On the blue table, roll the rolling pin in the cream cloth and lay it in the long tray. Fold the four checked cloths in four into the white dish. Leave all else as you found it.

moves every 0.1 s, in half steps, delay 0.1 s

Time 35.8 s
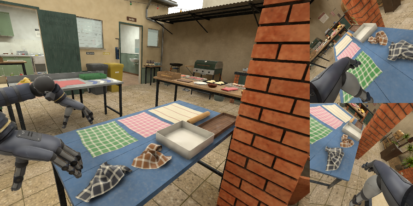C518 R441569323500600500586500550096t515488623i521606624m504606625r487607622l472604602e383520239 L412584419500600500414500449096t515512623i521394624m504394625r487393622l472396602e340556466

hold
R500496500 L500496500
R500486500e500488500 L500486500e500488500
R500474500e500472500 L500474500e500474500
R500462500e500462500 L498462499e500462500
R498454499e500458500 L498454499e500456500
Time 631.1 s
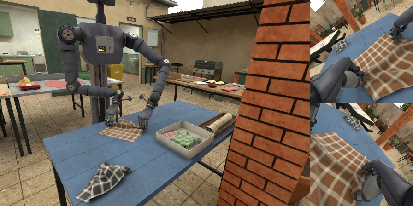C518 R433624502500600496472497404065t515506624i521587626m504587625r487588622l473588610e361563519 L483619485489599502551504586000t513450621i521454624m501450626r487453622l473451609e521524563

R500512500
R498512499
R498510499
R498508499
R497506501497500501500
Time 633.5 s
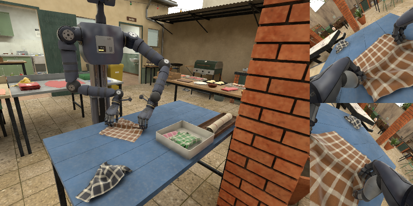C518 R433625502501600497472497404044t514511625i521570626m504570626r487570622l472590609e361563519 L483619485489599502551504586000t513450621i521454624m501450626r487453622l473451609e521524563

Rt501506500i500494500m500495500r500494500
Rt500506500i500494500m500495500r500494500
R496508498i500494500m500495500r500494500
Rt501507500i500494500m500494500r500494500
R496506498t501507500i500494500m500494500r500494500
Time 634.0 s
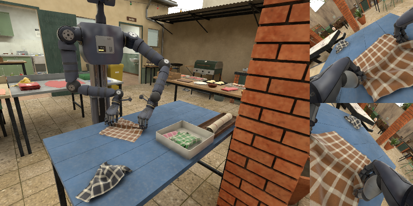C518 R433625502501600497472497404032t514514625i521561626m504562626r488561622l472590609e361563519 L483619485489599502551504586000t513450621i521454624m501450626r487453622l473451609e521524563

Rt501507500i500493500m500494500r500494499
R497506497t500507500i500493500m500494500r500494499
Rt500508500i500493499m500494500r500494500
Rt500508500i500493498m500494500
Rt501508499m500494499r500495500
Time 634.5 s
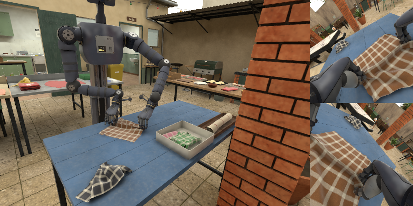C518 R433625502501600497472497404016t514521625i521550626m504553626r488552622l472590609e361563519 L483619485489599502551504586000t513450621i521454624m501450626r487453622l473451609e521524563

Rt501509499m500495499r500496500
hold
Rt500506500i500499500
Rt500506500
Rt500506500
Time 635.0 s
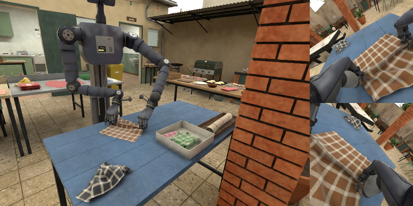C518 R433625502500600497472497404003t515529624i521548625m504547625r488547622l472590609e361563519 L483619485489599502551504586000t513450621i521454624m501450626r487453622l473451609e521524563

Rt500506500
Rt500503500
Rt502517495i499491497m500496498l500499500
Rt504531486i498484492m501491495
R496504498t505540479i497479488m501488493l500498501
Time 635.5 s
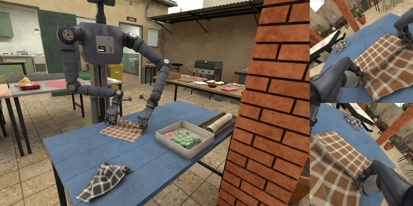C518 R433625502500600497472497404000t515533624i521547624m505548625r488547622l472589609e361563519 L483619485489599502551504586000t513450621i521454624m501450626r487453622l473451609e521524563

Rl500497501
R498506499
Rl501499500
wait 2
Rl500499500
Rt505539480
hold
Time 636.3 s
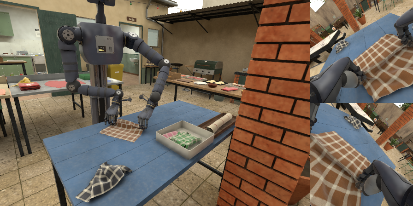C518 R433625502500600496472497404000t515534624i521547625m504548625r488547622l473586610e361563519 L483619485489599502551504586000t513450621i521454624m501450626r487453622l473451609e521524563

R498506499
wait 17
R499500497 L501498498
R499496497 L501496498
R500486500 L500492500
R502474501 L499488502
R502464501i497478488 L500482500
R501458498 L500476500500498500500
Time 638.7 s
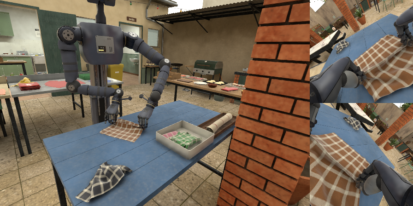C518 R433621502500600496472496404000t515536624i521548625m504546625r488547622l473586610e360563519 L483617485489599502551504586000t513450621i521454624m501450626r487453622l473451609e522522563

R502454496500496500500m501490494 L499472502500496500500
R502454494498494499500 L502468501498494499500
R502454490497492501500e495500481 L504462502497492501500
R501456487497490501500e498498475 L507458503497490501500e518464508
R502456486497490501500 L507456503497490501500e517466511
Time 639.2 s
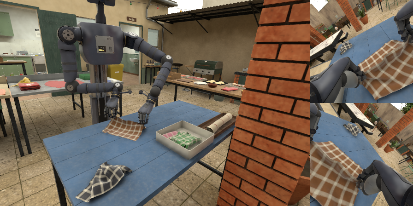C518 R434608500500600495477495403000t516536624i522548625m504545624r488547622l473586610e359563515 L484608485489599500546505589000t513450621i521454624m501450626r487453622l473451609e527513565

R501456483497490501500 L507456503497490501500
R501458481497490501500 L507456503499490502500
R504460480497490501500 L508456501500490500500
R505460478500492500500 L505458498498492499500
R505460478500492500500 L506462496500492500500
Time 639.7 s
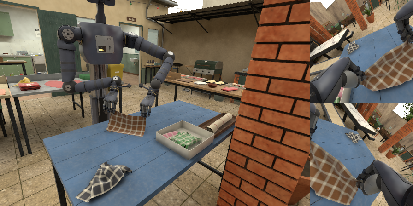C518 R434597495500600493487493401000t516536624i522548625m504545624r488547622l473586610e359563509 L486596486489599497537507593000t513450621i521454624m501450626r487453622l473451609e530509571

R508460477500492500500 L508462492500492500500
R511460474500492500500e513496469 L512460488500492500500
R512462472500492500500 L514462487500492500500
R513464469498490499500 L515462485500492500500
R513468469500490500500 L515466485500490500500
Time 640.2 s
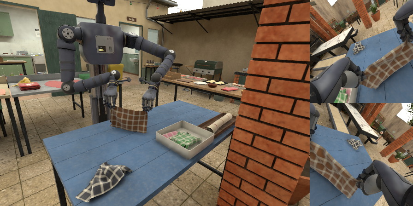C518 R437586488501600493495493400000t515536624i522548625m504545624r488547622l473586610e362561502 L489585483489599496530507595000t513450621i521454624m501450626r487453622l473451609e531505574

R513470469500492500500 L516470483500490500500
R514476467500492500500 L516478483500492500500
R515482465500492500500 L517482481500494500500
R516484463500494500500 L516484477502494501500
R516486461502494501500 L517486475503494499500e500488478
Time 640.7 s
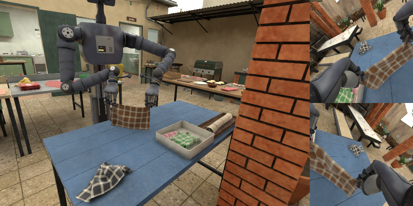C518 R441579479501600493503493400000t515536624i522548625m504545624r488547622l473586610e365560495 L493578478489599496522507597000t512449621i521454624m501450626r487453622l473451609e532503572

R517486459503494499500 L516486472503494499500
R515488459503494499500 L518488468502494501500
R516490457502494501500e511488470 L517490466502494501500
R518492458502494501500e511488470 L517492466503494499500
R516496461e508490477 L515494469501494498500
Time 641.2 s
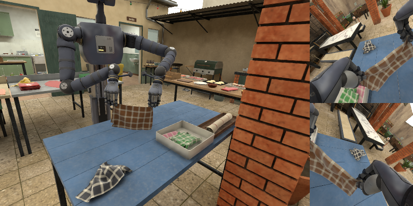C518 R446575466501600496509496401000t515537624i522548625m504545624r488547622l473586610e368557488 L499575468489599498516504599000t512449621i521454624m501450626r487453622l473451609e531501565

R513498469501496498500 L510496476500496500500
R509498480 L506498485
R505498489500498500500 L504498491500498500500
hold
hold
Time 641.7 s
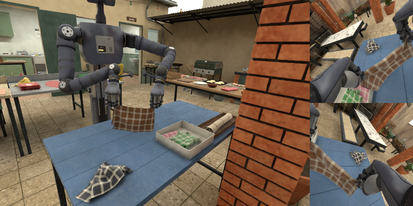C518 R448575461502600497511496401000t515537624i522548625m504545624r488547622l473586610e369555485 L500574464489599498513504599000t512449621i521454624m501450626r487453622l473451609e530501562

L500500500
hold
hold
hold
hold
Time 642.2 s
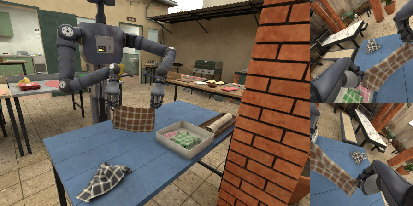C518 R448575461502600497512496401000t515537624i522548625m504545624r488547622l473586610e369555485 L501574464489599498513504599000t512449621i521454624m501450626r487453622l473451609e530502562

hold
hold
hold
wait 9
R500504500 L500504500
R500508500 L500510500
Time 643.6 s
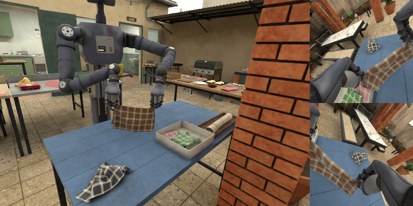C518 R448575461502600497512496401000t515537624i522548625m504545624r488547622l473586610e368555485 L501575464489599497513504599000t512449621i521454624m501450626r487453622l473451609e530502562

R500516500 L499520502
R499524502 L499528502
R500530504 L498532504
R501530509 L498534510500502500500
R499530523 L499532523
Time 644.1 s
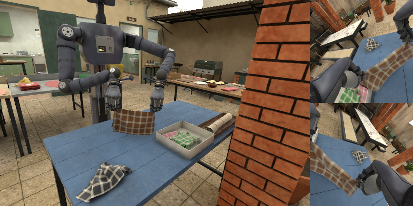C518 R448582462501600497511496401000t515537624i522548625m504545624r488547622l473586610e367557488 L500582465489599498514504599000t512449621i521454624m501450626r487453622l473451609e529505562

R497526538 L498526536
R496522546 L496522546
R496520550 L496522550
R497518549 L497518549e507500535
R497516544498500499500e495506517 L497516544
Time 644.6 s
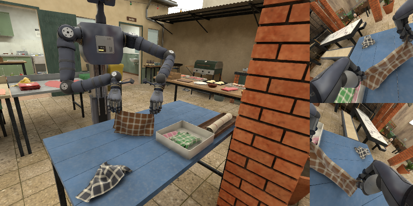C518 R448589474502600496512496401000t515537624i522548625m504545624r488547622l473586610e365559495 L500589477489599498514504599000t512449621i521454624m501450626r487453622l473451609e530507571

R495516543 L497514542498500499500
R495516543 L497516544
R497516544 L496516546
R498516545498500499500 L495516543497500501500
R497520542 L497520542
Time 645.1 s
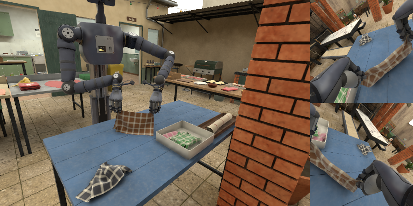C518 R447594487502600495511495401000t515537624i522548625m504545624r488547622l473586610e364561501 L499594490489599496514506599000t512449621i521454624m501450626r487453622l473451609e531509581

R496524540 L496524540
R497526538 L497526538
R497526538497500501500 L497526538
R497528538e499504517 L497526538498500499500
R497528538e500502515 L497528538
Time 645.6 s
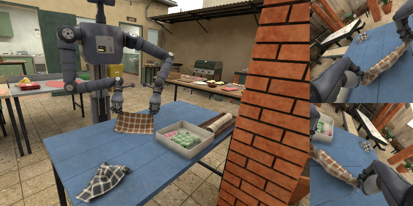C518 R446601498502600493512493401000t515537624i522548625m504545624r488547622l473586610e364562508 L498601501490599495514506599000t512449621i521454624m501450626r487453622l473451609e529512590

R498528536 L497530538
R498530536 L497530533
R496532535 L499532534
R497532533 L498532536
R497530533 L497532533
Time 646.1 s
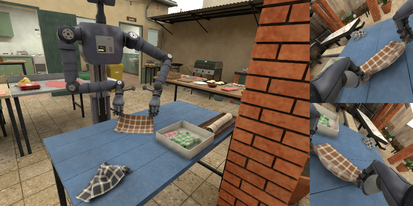C518 R445609506502600493511493401000t515537624i522548625m504545624r488547622l473586610e364563514 L498609510490599495514506599000t512449621i521454624m501450626r487453622l473451609e527515597

R499530534 L497532533
R499532534 L497532533
R497532533 L497530533
R496530535 L496530535
R497530533 L499530534
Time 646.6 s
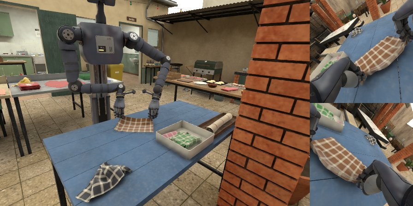C518 R445617516502600493511493401000t515537624i522548625m504545624r488547622l473586610e364563520 L497618519489599495514506599000t512449621i521454624m501450626r487453622l473451609e524519602

R496526529e506500511 L498526530
R499520523 L499520523
R499512513 L498514514
R499508508 L499508508
hold
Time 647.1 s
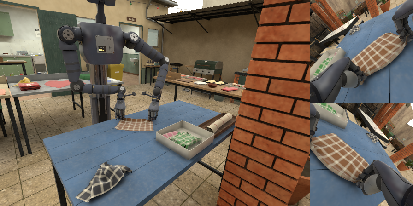C518 R445623521502600493511493401000t515537624i522548625m504545624r488547622l473586610e366563523 L496623525489599495514507599000t512449621i521454624m501450626r487453622l473451609e522521606

L500500500
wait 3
R498506504498500499500 L498506504497500501500
R500510506 L500510506
R500506506 L500508506
hold
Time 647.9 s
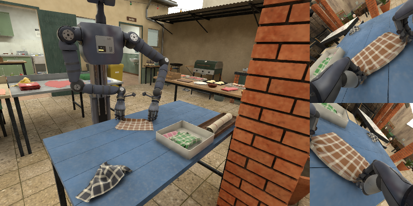C518 R444624522502600493511492401000t515537624i522548625m504545624r488547622l473586610e366563524 L496624526489599494514508599000t512449621i521454624m501450626r487453622l473451609e521522606

hold
hold
Rt504535482i497479489m501492495r500501500l500499500 Lt507473483i497519490m504512493r500499500l499499500
Rt502521491i498492496m500503499r499508501l500496500 Lt505489493i499506496m503503496r499492501l497492501
Rt500498499i500514502m500518501r500516501l500493500 Lt503515502i500486501m502487499r499480502l498481501
Rt500484501i500524502m500522502r499526501l500493500 Lt503527504i500479501m501480500r499477501l500479500
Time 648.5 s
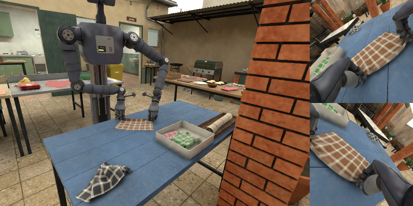C518 R444624523502600493511493401000t515538623i521550625m504548624r487552622l473582610e366563524 L496624526489599494514508599000t513448620i522452625m502448626r487448622l471446610e521522606

Rt500480502i500520500m500524501r499515500 Lt502535505i499478501m501483499r501486499
Rt500485501i500513498m500513500r501506499l500499500 Li499485500m502487499r501492498l501492499
Rt500495500i500504498r501503499l500498499 Lt500509500m501495500r501496499l501495499
Ri500501500 Lt499500500i500497500
Lt500498500
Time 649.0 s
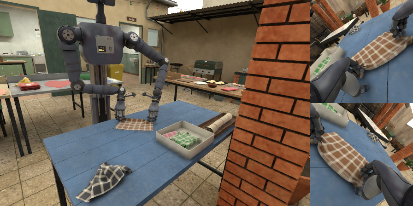C518 R444624523502600493511493401038t515520624i521573625m504573625r488572622l473576609e366563524 L496624526489599494514508599039t515481624i521428625m504427625r487427621l472425609e521522606

hold
hold
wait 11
R500494500t500495500i500506500m500505500r500506500l500506500 L500494500t500506500i500494500m500494500r500494500l500494500
R500486500t500492500i500508500m500508500r500509500 L500484500t500508500i500492500m500492500r500492500l500492500
R497470501l500505500 L500470500i500493500r500493500l500493500
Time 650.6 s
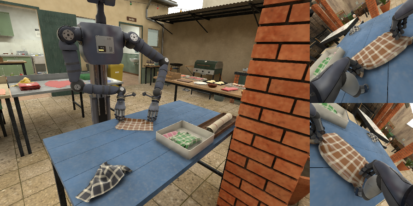C518 R444623523502600493512493401047t515516624i521578626m504578625r487579622l472580609e366563524 L496623526489599494514508599047t515484624i521422625m504422626r487421622l472419609e521521607

R497458503l500504500 L499458502500498500500
R499454502501496498500 L497454501500496500500
R500458500501492498500 L497456503500494500500
R500468496500484500500e488502473 L497466503500488500500
R499476491501474498500 L495476502502480501500
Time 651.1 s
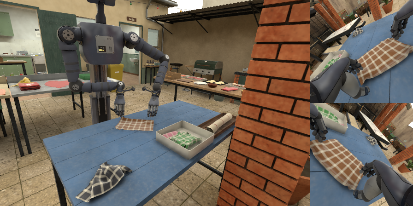C518 R444611522504600493521493402053t515512624i521581626m504581625r487582622l472584609e363563521 L496611527490599493506507600054t515487624i521419625m504419625r487418622l472416609e521516613

R502482486503470499500 L495482502502478501500
R501484481503472499500 L494484500500478500500
R504484476501472498500 L494484500499476502500
R505486474503472499500 L493486501499476502500
R506486470503472499500 L493488501500478500500
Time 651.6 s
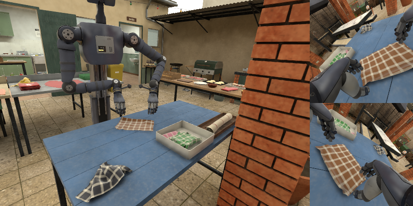C518 R445607517506600497544494410053t515512624i521581626m504581625r487582622l472584609e357563509 L494607527490599491486507599054t515487624i521419625m504419625r487418622l472416609e515520622

R507488468502470496500e484488441 L491490501502478501500
R509490469502470496500e485484439 L492490499502478501500
R510492467503472499500e487484443 L490490498500478500500
R510492467503472499500 L491492501500476500500
R511494470503472499500 L489494500500476500500e478520506
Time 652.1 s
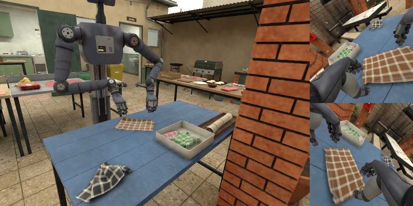C518 R448604508508600501567495426053t515512624i521581626m504581625r487582622l472584609e353559493 L492604527491599490464506593054t515487624i521419625m504419625r487418622l472416609e508525626

R511494470503472497500 L489496500502478501500e479520504
R512496471502472496500 L487496499502478501500e474526504
R513498475501470498500 L487498499500478500500
R513498479503470499500 L487498499500478500500
R514500482503472499500 L489500500499476502500
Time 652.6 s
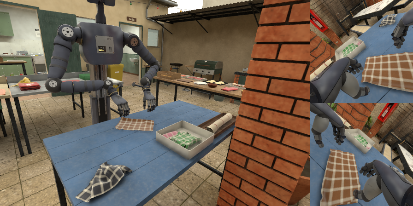C518 R451603501509599505585495448053t515512624i521581626m504581625r487582622l472584609e351552480 L489603527493599489445506583054t515487624i521419625m504419625r487418622l472416609e501532627

R515502485502472501500 L487502501499474502500
R519502486504472502500 L483502499500474500500
R519502486504472500500 L482502497500474500500
R518504488503470499500 L482504497499474502500
R519506491502470501500e526468459 L479506498499476502500
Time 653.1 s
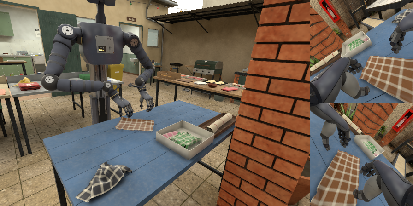C518 R456604497506599510597496476053t515512624i521581626m504581625r487582622l472584609e355546469 L484604526495599486424505565054t515487624i521419625m504419625r487418622l472416609e488541627

R523506492502472501500 L478506495500476500500
R525506493503472499500 L478508495500474500500
R523508492504472500500 L476510496499474502500e451530483
R523510492504472502500 L476510496499474502500
R526510496502470501500 L474510494500474500500
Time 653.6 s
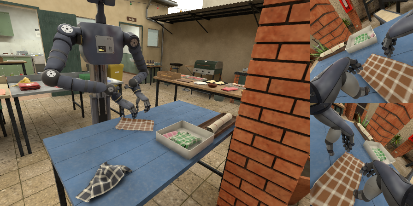C518 R462606496503599514600497500053t515512624i521581626m504581625r487582622l472584609e365537460 L479606525497599485412504547054t515487624i521419625m504419625r487418622l472416609e474550624

R527512498502470501500 L473512493500474500500
R527512498502472501500 L472514495499474502500
R527512498504472500500 L472514495499476502500
R523512501504476500500 L476512494500480500500
R520510500502482501500e550468495 L482510497500484500500
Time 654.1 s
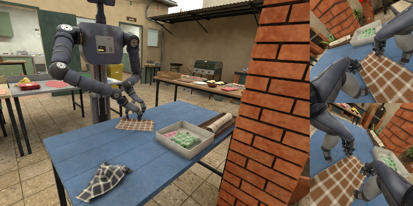C518 R470610495499599516596496526053t515512624i521581626m504581625r487582622l472584609e381526454 L472609523500599484403504525054t515487624i521419625m504419625r487418622l472416609e459556618

R513506499500488500500e536480498 L488508497500488500500
R509502499500494500500e519490501 L492506499
L496502498500498500500
hold
hold
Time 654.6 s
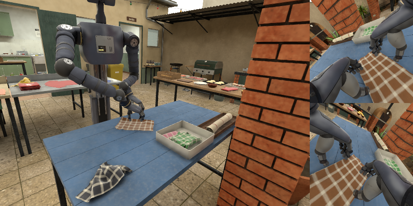C518 R472611495498599516595497532053t515512624i521581626m504581625r487582622l472584609e386523454 L470611523501599484402504519054t515487624i521419625m504419625r487418622l472416609e455556616

hold
R500504500t500498500i500502500m500502500r500501500l500502500 Lt500502500i500498500m500498500r500498500l500499500
R499506502 L502504501
R498510504500502500500m500501500 L502510501500502500500r500499500l500499500
R499514502500504500500 L503514499500504500500
R498518504500504500500 L504518500500506500500
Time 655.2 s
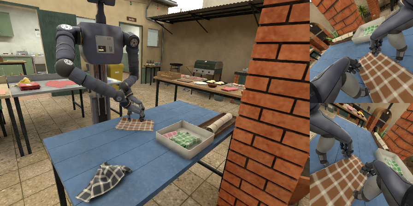C518 R471613495498599516595497530057t515511624i521582626m504583625r487583622l472586609e386525455 L470613523500599484402504521057t515489624i521417625m504417625r487417622l472415609e456556616

R498522506500506500500 L506524500500508500500e519500501
R498526506500508500500 L506526500500508500500e522500500
R500526504500508500500 L505524498499506502500
R500526504498506499500 L504524500499506502500
R498524506498506499500 L504524500500508500500
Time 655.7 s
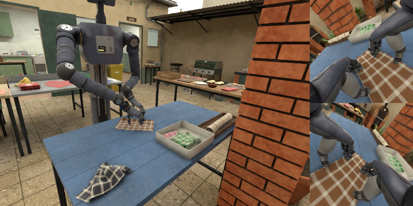C518 R471619497499599516597497525057t515511624i521582626m504583625r487583622l472586609e385531459 L471619523499599484404503526057t515489624i521417625m504417625r487417622l472415609e460556616

R498520506500506500500 L503520499500506500500
R498516504501504498500 L503514499500504500500
R500510500 L503510499
R500508500500502500500 L501506498500502500500
L500504500
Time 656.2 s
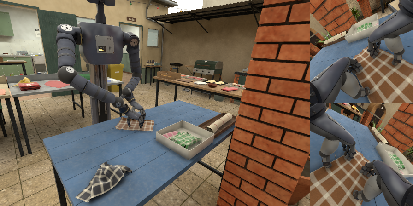C518 R471624497500599516598496521057t515511624i521582626m504583625r487583622l472586609e384534462 L472623522498599484405503531057t515489624i521417625m504417625r487416621l472415609e461556616

hold
hold
hold
R498502499 L500502500
R500508500 L500506500
R499512502 L500508500
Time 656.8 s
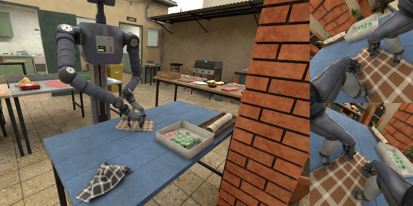C518 R471625497500599516598496521057t515511624i521582626m504583625r487583622l472586609e385534462 L472624522498599484405503531057t515489624i521417625m504417625r487417622l472415609e461556616

R499512502 L500506500
R499512502 L500504500
R497510501
Rt501502500 L500502500
R498508499r500501499 L500504500t499501500
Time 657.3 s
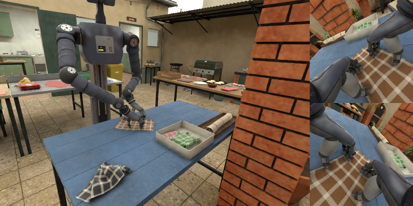C518 R471625498500599516598496521058t515509624i521582626m504582625r487583622l472586609e385535463 L472625523498599484405503531057t515489624i521417625m504417625r487417622l472415609e461556615

hold
R497506501t501503501
Rm500501501 Lt500502501
hold
L500504500
hold
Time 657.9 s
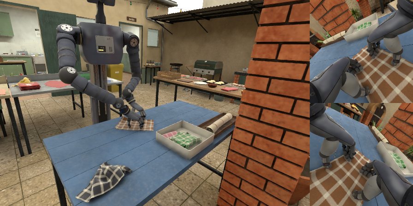C518 R471625498500599516598497521057t515510625i521582626m504583626r487584621l472586609e385535462 L472625522498599484405503531057t515488625i521417625m504417625r487417622l472415609e461556615

Lt500503500
Rt500504500i500496500m500495500r500495501l500494500 Lt500497500i500505500m500505500r500505500l500506500
hold
Ri500495500m500495500r500495500l500494500 Li500505500m500505500r500505500l500505500
Rt500504500i500495500m500495500r500495500l500494500 Lt500497500i500505500m500505500r500505500l500505500
R498506499t500504500i500494500m500495500r500495500l500494500 Lt500497500i500505500m500505500r500505500l500505500
Rt500505500i500494500m500494500r500495500l500494500 L502504501t500496500i500505500m500505500r500505500l500505500
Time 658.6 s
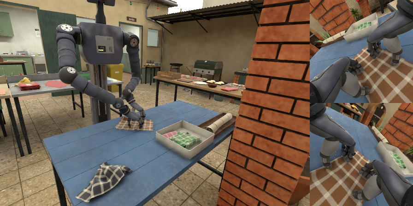C518 R471625498500599516598496521050t515511625i521576626m504577626r487577622l472576609e385535462 L472625522498599484405503531049t515487625i521424625m504424625r488423622l473423609e461556615

R498508499t500505500i500494500m500494500r500495500l500494500 Lt500495500i500505500m500505500r500505500l500505500
Rt500505500i500494500m500494500r500495500l500494500 Lt500494500i500505500m500505500r500505500l500505500
Rt500506500i500493500m500495500r500495500l500495500 Li500505500m500505500r500505500l500505500
Rt500506500i500493500m499495500r500495500l500495500 Lt500494500i500505500m500505500r500505500l500505500
Rt500507500i500493500m499495500r500495500l500495500 Lt500493499i500505500m500506500r500505500l500505500
